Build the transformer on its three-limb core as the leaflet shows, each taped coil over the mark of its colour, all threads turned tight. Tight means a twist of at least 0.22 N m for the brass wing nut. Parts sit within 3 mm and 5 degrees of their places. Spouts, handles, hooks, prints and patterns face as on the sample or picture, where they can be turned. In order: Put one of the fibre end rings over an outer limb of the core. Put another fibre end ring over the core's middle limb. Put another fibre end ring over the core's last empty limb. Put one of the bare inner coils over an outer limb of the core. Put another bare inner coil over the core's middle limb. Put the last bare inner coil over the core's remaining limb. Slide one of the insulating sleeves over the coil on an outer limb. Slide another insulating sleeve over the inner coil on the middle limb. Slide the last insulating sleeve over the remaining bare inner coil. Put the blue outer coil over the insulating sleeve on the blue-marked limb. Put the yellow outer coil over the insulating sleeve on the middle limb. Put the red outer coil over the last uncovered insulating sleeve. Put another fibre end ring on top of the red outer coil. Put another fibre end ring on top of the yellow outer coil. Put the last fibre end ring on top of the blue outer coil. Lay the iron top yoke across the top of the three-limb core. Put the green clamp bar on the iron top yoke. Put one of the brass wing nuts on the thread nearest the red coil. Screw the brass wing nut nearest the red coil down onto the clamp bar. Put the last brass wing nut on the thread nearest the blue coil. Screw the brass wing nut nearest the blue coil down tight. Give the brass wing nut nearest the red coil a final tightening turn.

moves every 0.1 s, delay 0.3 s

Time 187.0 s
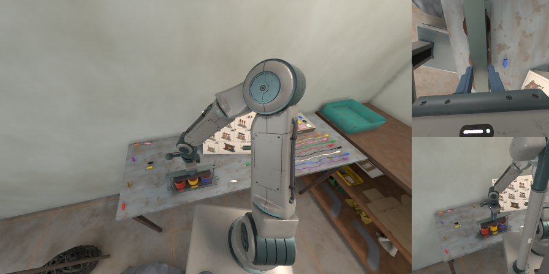C549 R480663339500600500477500597028e533536319 E506549

hold
hold
R500504500
R500509500
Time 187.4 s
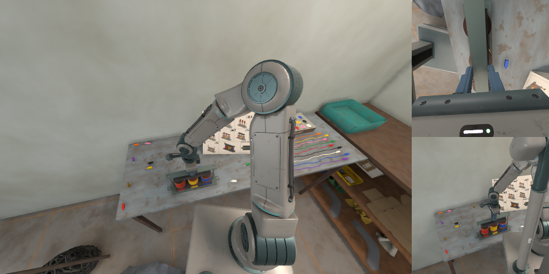C549 R480664339500600499477501597028e532537320 E506549

R500512500
R500510500
R500506499
hold
hold
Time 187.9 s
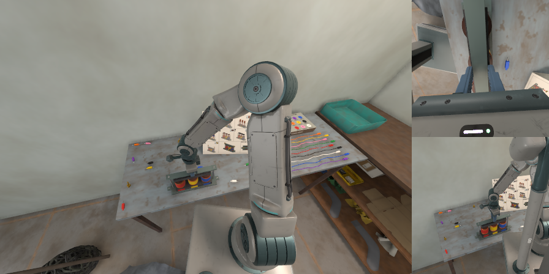C549 R480668339500600499477501597028e531538322 E506549

R500500500500500500520
hold
hold
hold
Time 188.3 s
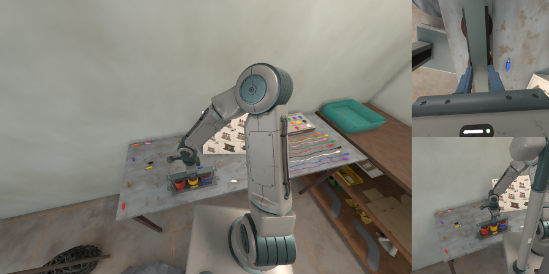C549 R480669339500600499477501597028e530539323 E506549

R500499500
R498494500501500500500
R493487500501502500500
R481482499501505500500
R468480498500509500500
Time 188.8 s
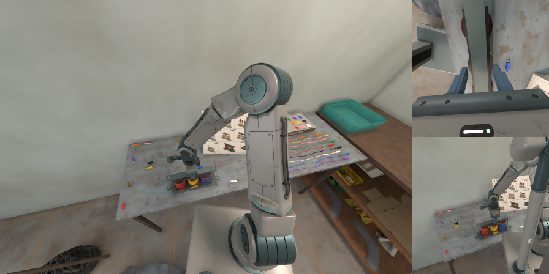C549 R480669339500600499477501597048e530539323 E506549

R455483498500512500500
R447488498500515500500
R444493498500516500500
R443496498500516501500
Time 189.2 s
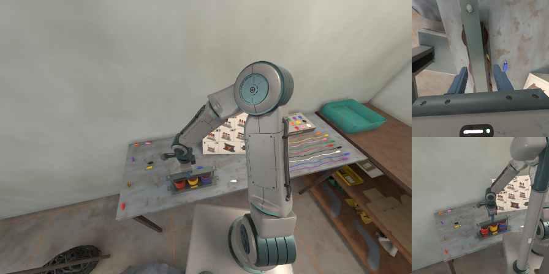C549 R473663339500600500484500599048e527537320 E506549

R444503498500516501500
R445511497500516500500e459524509
R446518498500515500500
R448522498500515500500
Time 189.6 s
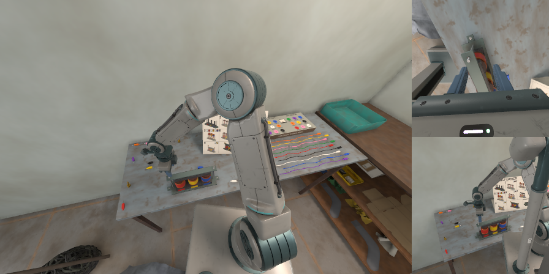C549 R452660338500600500505500600048e514541321 E506549

R448523498500515501500
R448523498500515501500
R448523499501514501500
R449523498501514501500
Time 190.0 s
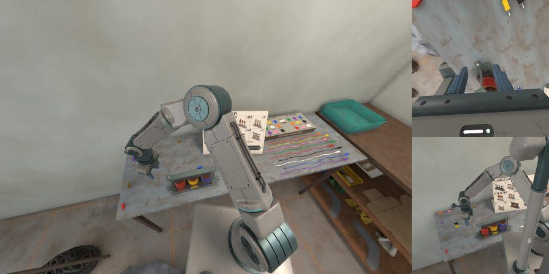C549 R430666337501600500526500596048e497552324 E506549

R448522497500515501500
R449522498500515501500
R452521499500514500500
R457519498500512500500
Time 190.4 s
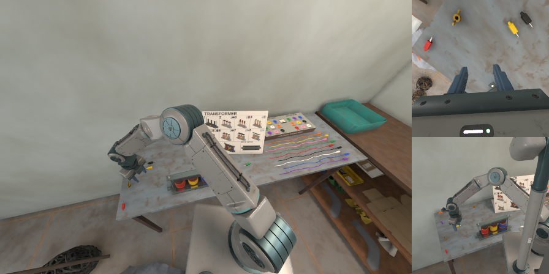C549 R409675337500600500545500589048e480566323 E506549

R468514499500509501500
R479509500501506501500
R490504501
hold
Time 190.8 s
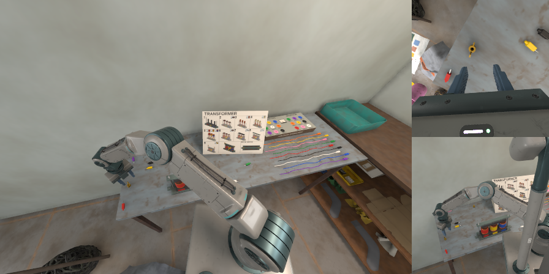C549 R390684336501600500562500579048e466584318 E506549

hold
hold
hold
hold
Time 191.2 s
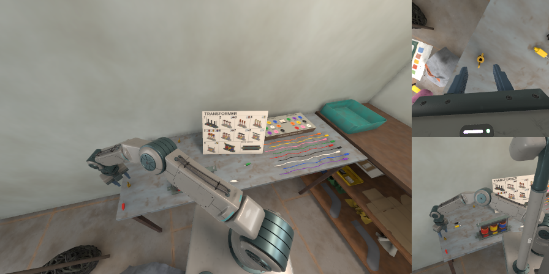C549 R384687336500600500566499575048e462591316 E506549

R500507500
R500516500
R500528499
R500534500500501500500
R501532500
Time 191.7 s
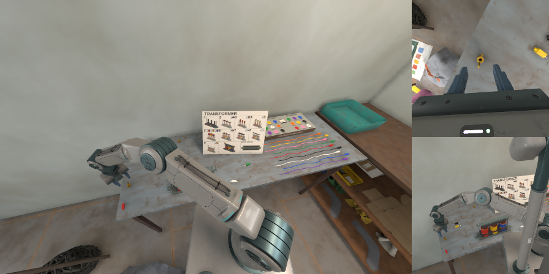C549 R384687336500600501566500575048e461591316 E506549

R500523500
R500511499
hold
hold
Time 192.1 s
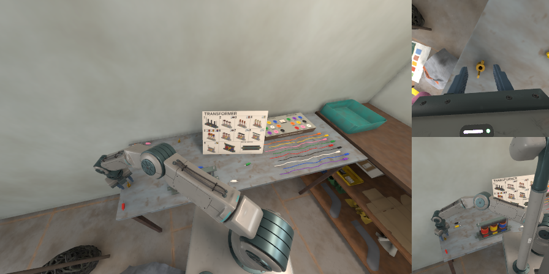C549 R384699336500600500566499575048e459599316 E506549

hold
hold
R500500500500500500462
hold
hold
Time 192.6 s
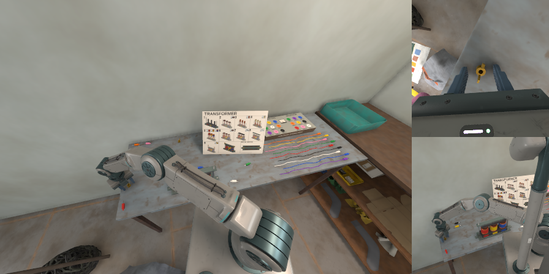C549 R384702336500600501566500575048e459601316 E506549

hold
R501498500
R502493500
R504485500e507487506
R512475499500499500500e512473509
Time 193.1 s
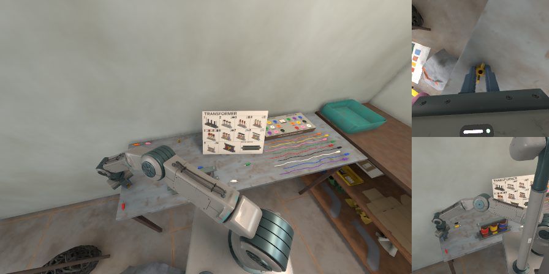C549 R384702336500600501566500575016e459601316 E506549

R522468499500498500500e518459511
R534466499499497500500e526447510
R544468498499497500500e529446510
R549471498500497499500e534447508
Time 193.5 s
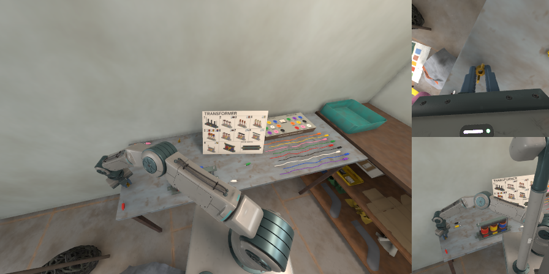C549 R386697335500600501566499575016e461596317 E506549

R550471497500497499500
R550471497500497499500
R550471498499497500500
R549471498499497500500
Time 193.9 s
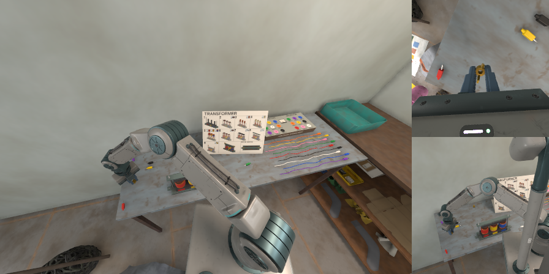C549 R402684335499600501563500578016e473574321 E506549

R549471498500497499500
R549471498500496499500
R549473498500496499500
R548479498499497500500
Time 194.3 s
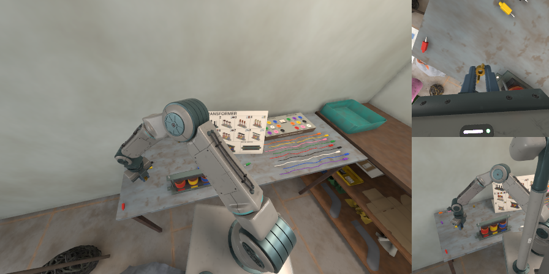C549 R421673334499600500560500580016e488556321 E506549

R544486498499497500500
R534493498
R523497499500498499500
R511500500
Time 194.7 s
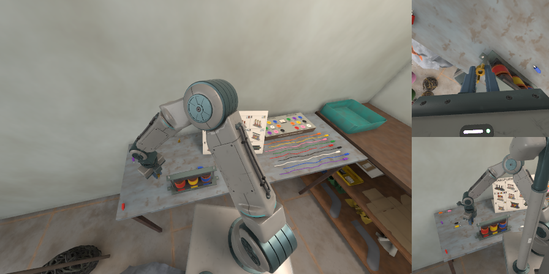C549 R440662333499600500556500583016e503543317 E506549

hold
R500500500
hold
hold
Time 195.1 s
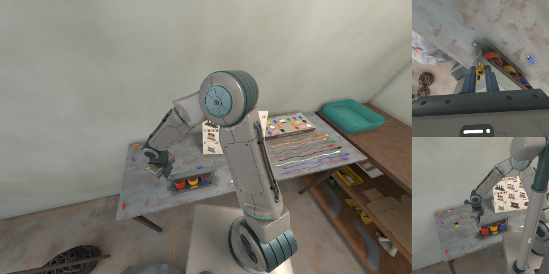C549 R451660332500600500553500584016e510538315 E506549

R500504500
R500508500
R500510500
R501509500
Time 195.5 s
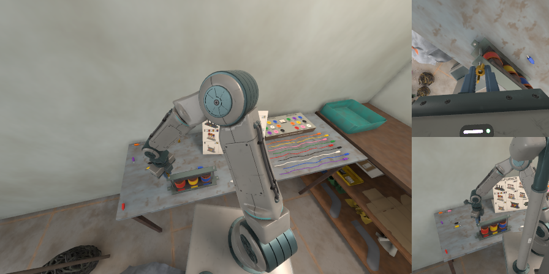C549 R451660332500600500553500584016e510538315 E506549

R501506500
hold
hold
hold
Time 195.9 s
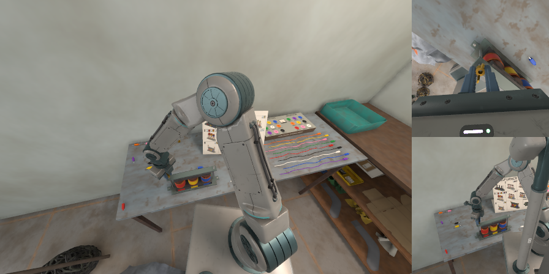C549 R451664332500600500554500584016e508540316 E506549

R500502500
R500505500
R500506500
R500504500500502500500
R500502499500513501500
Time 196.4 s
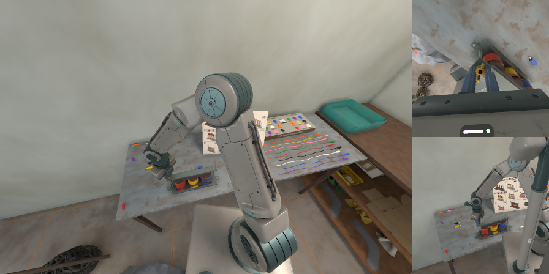C549 R451665332500600500554500584016e508540317 E506549

R500501499500526501500
R500501499500540500500e493497491
R500501499499550500500
R500501499499555500500
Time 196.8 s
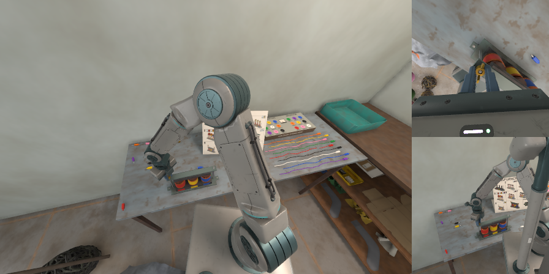C549 R451666332499600500562500578016e506541317 E506549

R500501499499556500500
R500501499500555500500
R500501499500554500500
R500501499499547501500
